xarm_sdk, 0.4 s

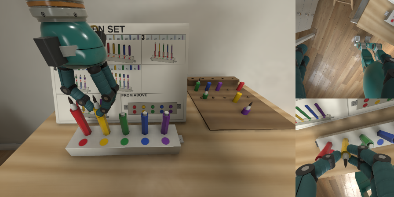R 393 -7 128, 0 0 -100, -54 -84 0, 10, tips 0 -15 145, 12 12 147, -12 12 147. L 313 358 418, 0 -1 -100, 1 -100 1, 126, tips 0 75 145, 12 -74 147, -12 -74 147. Base. Head -24 37. Camera 188 -35 277, 73 -33 -60, -41 -91 0
right.set_servo_cartesian([392.6, -6.7, 128.0, 179.9, 0.0, -32.8])
right.set_gripper_position(66)
right.move_thumb(0.0, -14.7, 145.4)
right.move_index(11.5, 11.9, 146.5)
right.move_middle(-11.5, 12.3, 147.0)
left.set_servo_cartesian([313.3, 357.7, 418.0, 179.6, -0.1, 0.3])
left.set_gripper_position(850)
left.move_thumb(0.0, 75.1, 145.5)
left.move_index(11.5, -74.1, 146.5)
left.move_middle(-11.5, -74.1, 146.5)
base.move(0.0, 0.0, 0.0)
head.move(-24.0, 36.6)

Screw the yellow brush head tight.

right.set_servo_cartesian([393.4, -7.4, 126.5, 179.8, 0.0, -61.1])
right.set_gripper_position(0)
right.move_thumb(0.0, 0.4, 137.7)
right.move_index(11.5, -0.5, 141.2)
right.move_middle(-11.5, -1.0, 140.6)
left.set_servo_cartesian([313.3, 357.7, 418.2, 179.7, -0.1, 0.3])
base.move(-0.1, -0.2, 0.0)
